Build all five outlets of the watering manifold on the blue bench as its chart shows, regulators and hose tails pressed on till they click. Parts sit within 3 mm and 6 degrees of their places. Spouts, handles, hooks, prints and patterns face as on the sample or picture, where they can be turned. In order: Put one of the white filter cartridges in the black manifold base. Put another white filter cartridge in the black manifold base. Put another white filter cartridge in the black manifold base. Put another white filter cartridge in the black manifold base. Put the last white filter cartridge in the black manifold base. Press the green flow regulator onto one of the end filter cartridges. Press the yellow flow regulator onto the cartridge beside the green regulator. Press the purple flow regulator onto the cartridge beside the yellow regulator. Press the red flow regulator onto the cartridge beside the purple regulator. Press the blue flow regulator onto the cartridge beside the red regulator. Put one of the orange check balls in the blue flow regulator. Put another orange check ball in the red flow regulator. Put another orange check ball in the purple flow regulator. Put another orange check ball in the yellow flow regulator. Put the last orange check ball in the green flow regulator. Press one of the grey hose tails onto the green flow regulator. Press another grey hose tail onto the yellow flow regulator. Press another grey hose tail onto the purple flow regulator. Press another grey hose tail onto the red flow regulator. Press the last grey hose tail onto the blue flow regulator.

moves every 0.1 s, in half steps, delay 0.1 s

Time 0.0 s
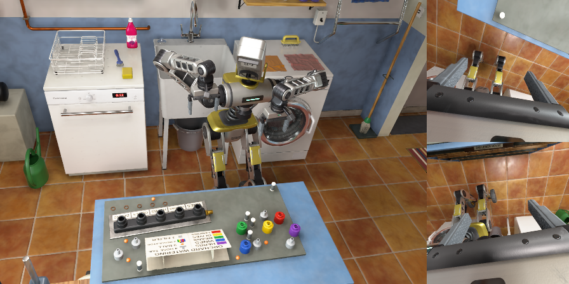C540 R508742587500600500405500469110e461708637 L588755573500600500405500469110e640713622

hold
R500494500 L500494500
R500480500e500482500 L500480500e500482500
R500464500e500464500 L500464500e500464500
R500454500e500454500 L500454500e500454500
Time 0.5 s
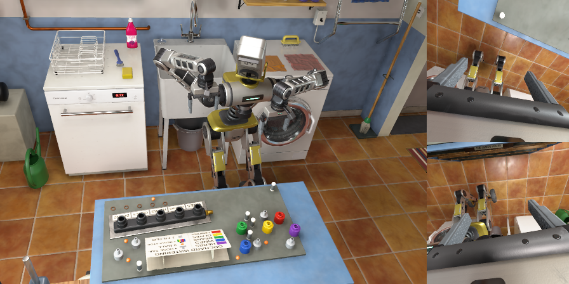C540 R508737587500600500405500469110e461704637 L588751573500600500405500469110e640709622

R500450500e502454500 L500450500e498454500
R500452500e502456500 L500452500e498456500
R500462500e500460500 L500460500e500460500
R500474500e496466501 L500474500e504464499
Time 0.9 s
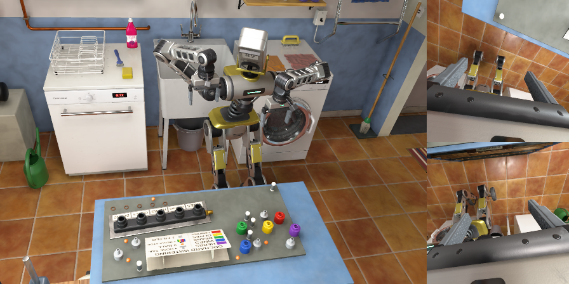C540 R508727587500600500405500469110e461694637 L588741573500600500405500469110e639699622

hold
hold
hold
hold
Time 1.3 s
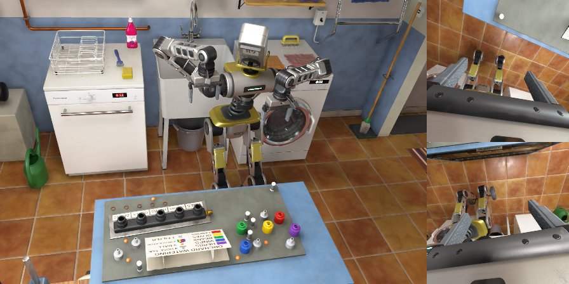C540 R508726587500600500405500469110e461692637 L588740573500600500405500469110e640697622

hold
B500500499
B500500495
B500500489
B500500481
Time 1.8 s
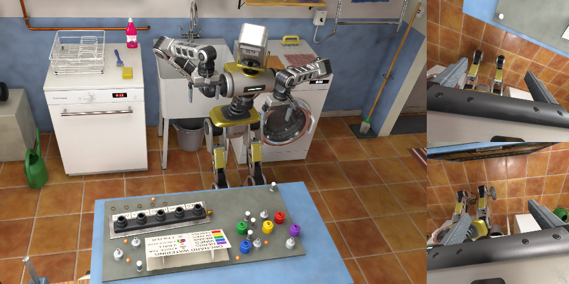C540 R508726587500600500405500470110e460692639 L587740573500600500405500470110e639697620

B500500473
R498500500 B500500466
L498500500 B500500460
B500500454
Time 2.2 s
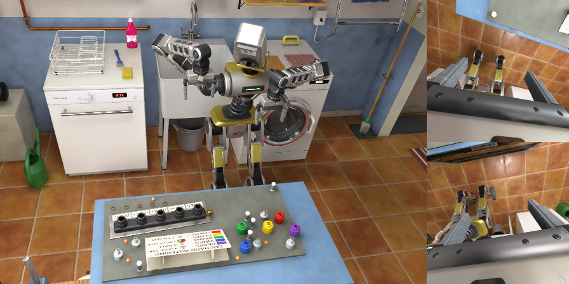C540 R500726593500600500402500478110e458692649 L578740571500600500402500478110e634697613

B500500448
B500500442
B500500436
B500500432
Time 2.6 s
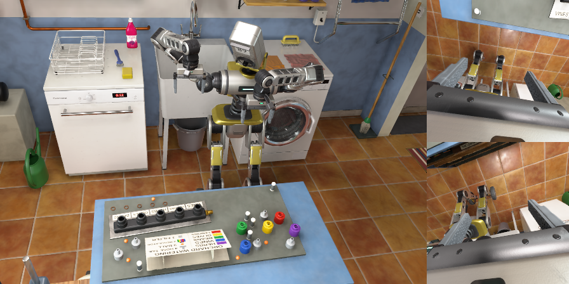C540 R488726604500600500400500494110e455692668 L561740570500600500400500495110e622697602

R498500502 L498500500 B500500428
B500500425
B500500421
B500500419
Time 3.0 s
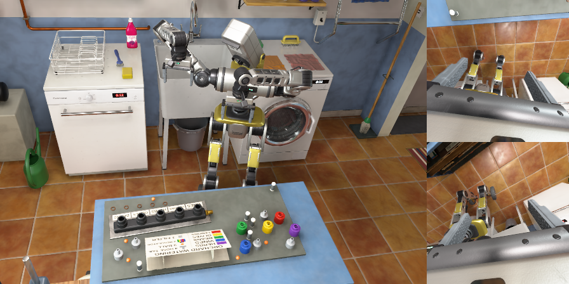C540 R475726623500600500401500517110e457693693 L539740573500600500401500517110e605697591

B500500418
B500500417
B500500416
B500500417
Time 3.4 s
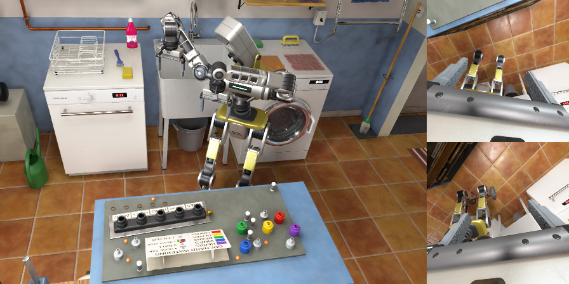C540 R466726647500600500409500541110e466693719 L515740583500600500409500541110e583697583

B500500418
B500500419
B500500421
B500500425
